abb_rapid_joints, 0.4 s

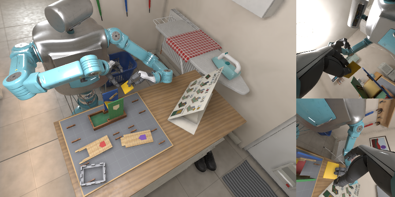R joints 111 10 -77 84 132 -67 -84, 399 125 1180, 25 47 -85, -86 51 4, 79, tips 15 0 125, 21 94 126, 4 94 125. L joints 39 48 -15 98 146 -79 -71, 412 189 1113, -8 -85 -53, 13 52 -85, 1, tips 15 -39 124, 21 -55 125, 4 -54 125. Torso joints 295. Base. Camera 954 -114 1814, -47 39 -79, 51 85 12
T_ROB_R: MoveAbsJ [111.1,9.6,-77.4,83.9,132.1,-66.6,-84.4], vmax, fine, tool0;
T_ROB_R: g_MoveTo 79.4;
T_ROB_R: Set_thumb [14.8,-0.4,124.7];
T_ROB_R: Set_index [20.7,94.0,125.6];
T_ROB_R: Set_middle [3.9,93.8,125.3];
T_ROB_L: MoveAbsJ [38.8,48.5,-15.2,97.9,146.2,-79.2,-70.5], vmax, fine, tool0;
T_ROB_L: g_MoveTo 0.5;
T_ROB_L: Set_thumb [15.0,-38.8,124.3];
T_ROB_L: Set_index [20.7,-54.7,125.4];
T_ROB_L: Set_middle [3.5,-54.1,125.2];
Set_torso [294.6];
Set_base [0.0,0.0,0.0];

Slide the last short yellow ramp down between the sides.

T_ROB_R: MoveAbsJ [116.7,12.8,-79.5,85.6,134.6,-61.1,-67.5], vmax, fine, tool0;
T_ROB_R: g_MoveTo 79.9;
T_ROB_R: Set_thumb [14.9,-0.8,124.7];
T_ROB_R: Set_index [20.5,93.4,125.6];
T_ROB_R: Set_middle [4.0,93.6,125.3];
T_ROB_L: MoveAbsJ [29.6,47.7,-12.5,101.9,143.9,-72.9,-75.1], vmax, fine, tool0;
T_ROB_L: g_MoveTo 0.2;
T_ROB_L: Set_thumb [15.3,-47.8,121.4];
T_ROB_L: Set_index [20.3,-49.0,123.5];
T_ROB_L: Set_middle [4.0,-49.2,122.8];
Set_base [0.0,-0.2,0.0];
